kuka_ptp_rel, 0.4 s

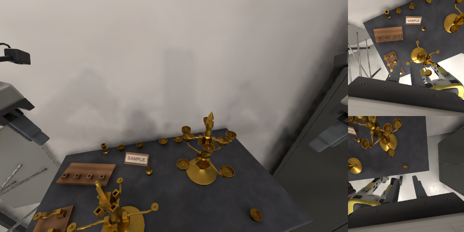R joints 128 79 -96 125 109 -100 29, 335 -299 369, 19 7 -98, 35 -94 0, 35. L joints 125 78 -93 125 109 -101 30, 335 300 370, 19 -7 -98, -34 -94 0, 24. Torso joints 464. Base. Head 1 33. Camera 130 3 558, 84 2 -54, 2 -100 0

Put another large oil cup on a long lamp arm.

R: PTP_REL {A1 0.06, A2 0.24, A3 0.09, A4 0.06, A5 0.04, A6 -0.19, A7 -0.14}
L: PTP_REL {A1 0.01, A2 -0.16, A3 0.04, A4 -0.22, A5 0.04, A6 -0.04, A7 -0.04}
SET_base({forward -0.5, left 0.1, turn_left -6.91})
